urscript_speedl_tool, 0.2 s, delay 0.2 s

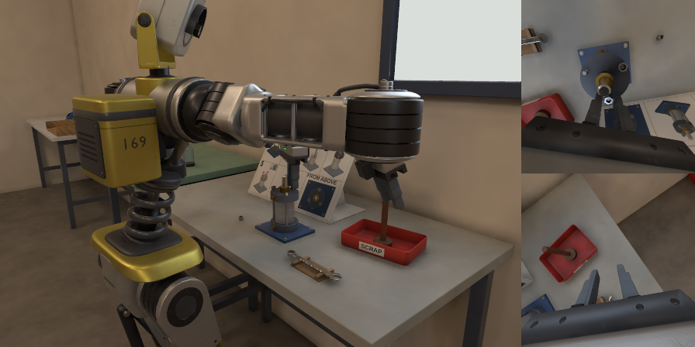R 277 274 774, 39 91 11, 27 0 -96, 32. L 90 330 1085, 0 100 0, -26 0 97, 20. Base. Camera 473, 0 26 96, 100 2 0

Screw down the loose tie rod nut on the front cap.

speedl(in_tool([0.000, 0.000, 0.000, 0.00, 0.00, 0.00]), a=5) # right
rq_move(180) # right
speedl(in_tool([0.000, 0.001, -0.024, 0.00, 0.00, -1.26]), a=5) # left
rq_move(208) # left
set_base([0.000, 0.000, 0.00])
